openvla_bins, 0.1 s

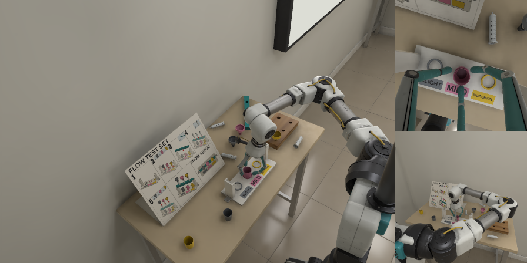R 226 177 1339, -9 65 75, 81 -39 43, 48, tips 0 -30 199, 26 15 199, -26 16 199. Base. Camera 1133, -11 -71 -69

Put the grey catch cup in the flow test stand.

126 118 118 128 128 128 76 128 128 128 128 128 128 128 128 128 128 128 128
